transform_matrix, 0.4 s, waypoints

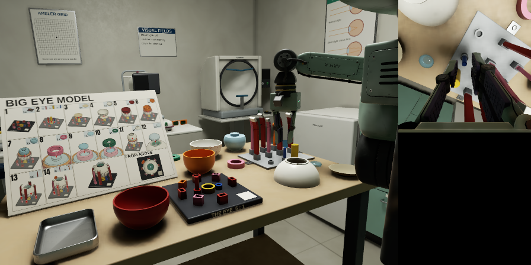R 645 -63 91, 0 0 -100, 77 64 0, 23. Base. Camera -59 412 282, 95 -25 -20, -26 -96 -4
matrix: -0.638 0.770 -0.003 0.645 0.770 0.638 0.003 -0.063 0.004 -0.001 -1.000 0.091; gripper: 0.023
base: 0.000 0.000 0.000

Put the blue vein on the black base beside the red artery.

matrix: -0.638 0.770 -0.002 0.646 0.770 0.638 0.001 -0.064 0.002 -0.001 -1.000 0.060
